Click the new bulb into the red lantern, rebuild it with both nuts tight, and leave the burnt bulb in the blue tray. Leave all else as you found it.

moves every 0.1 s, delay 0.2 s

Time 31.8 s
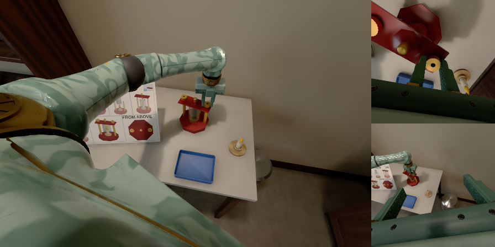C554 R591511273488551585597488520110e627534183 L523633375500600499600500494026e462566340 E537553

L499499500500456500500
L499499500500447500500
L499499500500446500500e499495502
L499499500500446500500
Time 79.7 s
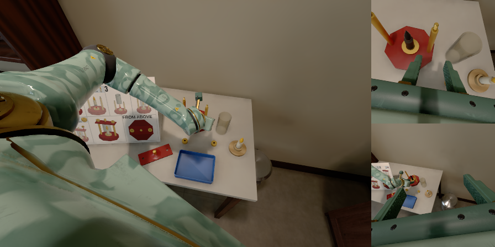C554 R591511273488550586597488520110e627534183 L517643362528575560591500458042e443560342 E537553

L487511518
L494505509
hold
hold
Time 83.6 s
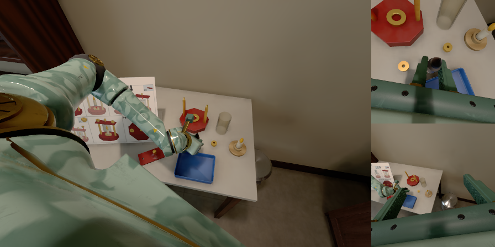C554 R591511273488551585597488520110e627534183 L512650337544576548574499433020e437566339 E537553

L500503484
L500501495
L500500500499501499500
hold
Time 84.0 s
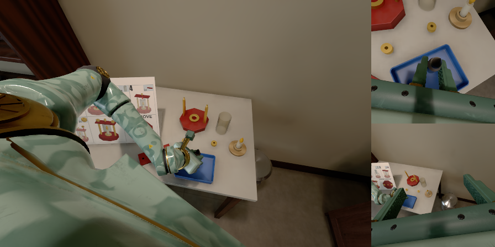C554 R591511273488551585597488520110e627534183 L512652323549575544567500426020e438571336 E537553

L499499500500500500500
hold
L500500500
L500502500
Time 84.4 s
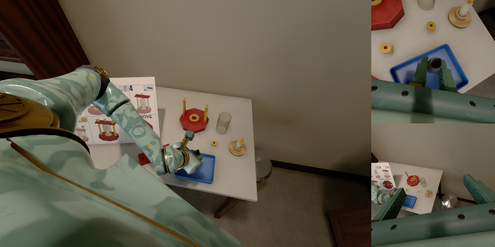C554 R591511273488551585597488520110e627534183 L512652323550575543567499426020e438571336 E537553

L500510500
L500518500
L500523500e510510496
L500523499
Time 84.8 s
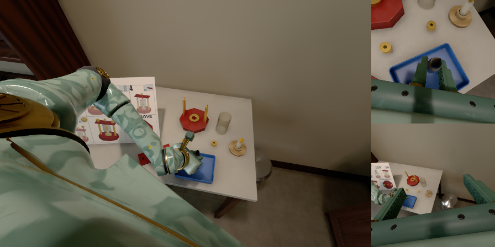C554 R591511273488551585597488520110e627534183 L512654323549575543567499426020e438572336 E537553

L500517500
L499511499500500500522
L499505500
hold
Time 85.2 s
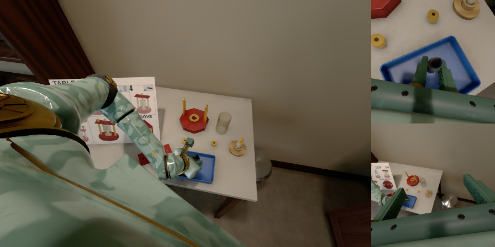C554 R591511273488551585597488520110e627534183 L513664323549575543567499426020e442577334 E537553

hold
hold
hold
L497490497
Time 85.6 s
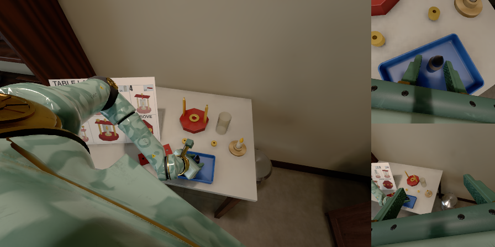C554 R591511273488551585597488520110e627534183 L512665323549575543567499426042e442577334 E537553

L494481494
L493477494
L496477497
L504480505501499500500
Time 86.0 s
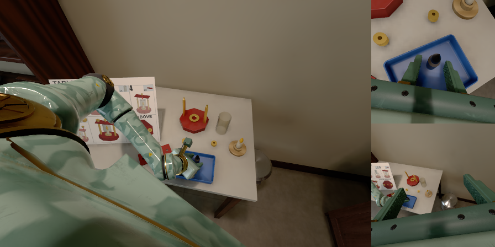C554 R591511273488551586597488520110e627534183 L511660321549575543567499426042e439576334 E537553

L514483515501498500500
L525485525501497499500e516489509
L532487530501496499500
L537488528501495499500
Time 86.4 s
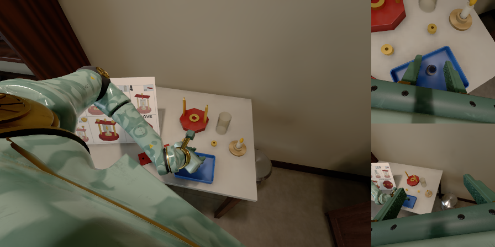C554 R591511273488551586597488520110e627534183 L514651326549575545568499427042e438572336 E537553

L541489522501495499500
L545492516501495499500
L547494510502496499500
L547495505502496499500e543504494
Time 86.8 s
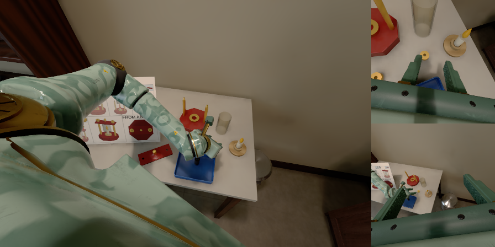C554 R591511273488551585597488520110e627534183 L532647337547573550573499432042e450569339 E537553

L544496501501496498500e541504491
L536498499501497499500
L525499497501498499500
L512499498500499499500
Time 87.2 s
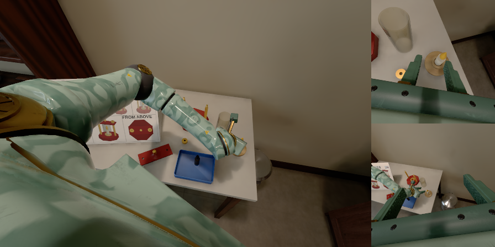C554 R591511273488551585597488520110e627534183 L552645339545571554577499437042e468571336 E537553

hold
L500499500500500500500
hold
L500501500
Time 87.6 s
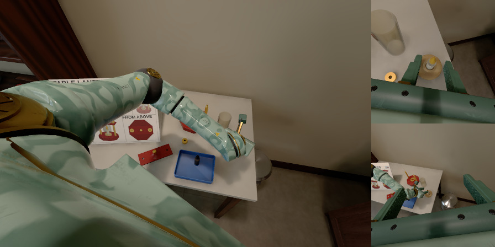C554 R591511273488551585597488520110e627534183 L556645339544571555578499438042e474572334 E537553

L502507502
L504515503
L505519504
L505520505
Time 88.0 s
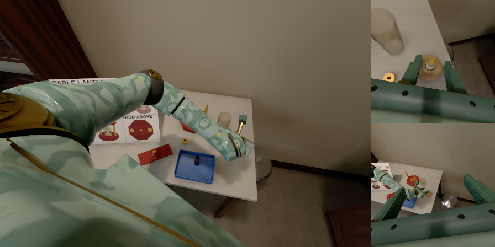C554 R591511273488551585597488520110e627534183 L557648340544571555578499438042e475572334 E537553

L504520505
L503520504
L503518504
L503516503
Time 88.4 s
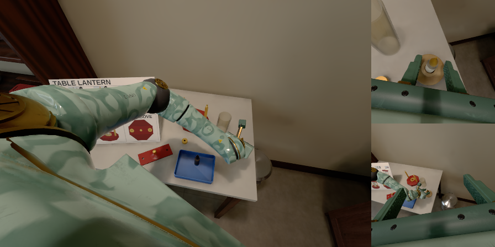C554 R591511273488551585597488520110e627534183 L559657342544571555578499438042e478576330 E537553

L501509502
hold
hold
L499500500500500500460
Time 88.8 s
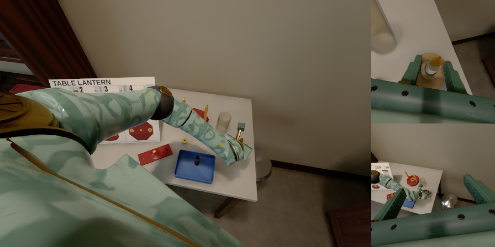C554 R591511273488551585597488520110e627534183 L561663343544571555578499438042e481580327 E537553

L500500500500500500460
L500500500500500500472
hold
hold
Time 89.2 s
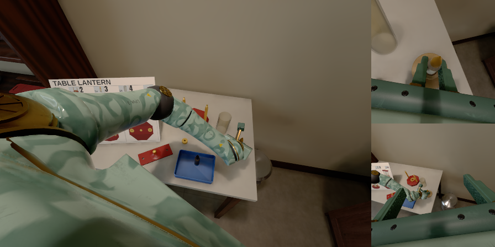C554 R591511273488551586597488520110e627534183 L561663343544571555578499438020e481580327 E537553

hold
L500489500
L498479500
L489477501500499500500
L477479503500498500500e480488516
L463482506500496500500e470488517
